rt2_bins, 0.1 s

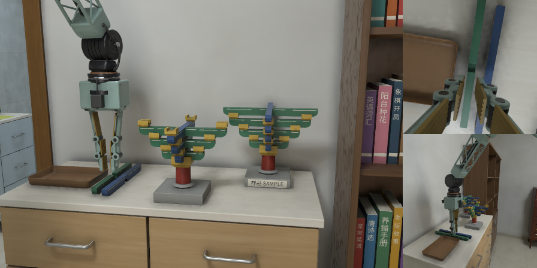R 835 -179 65, 0 0 -100, 1 -100 0, 22. Camera -260 -678 378, 96 19 -19, 20 -98 -1

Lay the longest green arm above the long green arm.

0 128 127 122 128 128 128 224
